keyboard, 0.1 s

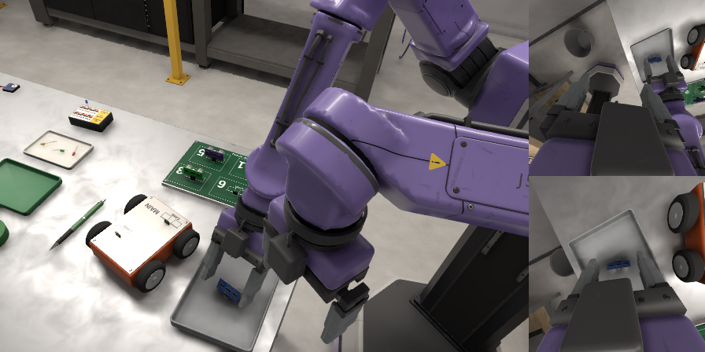R -25 600 331, -30 86 -40, -80 0 60, 70. L 67 404 218, 0 100 0, -57 0 82, 94. Camera 639, 4 72 70, 100 -6 0

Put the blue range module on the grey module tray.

R> d3 r16 w3
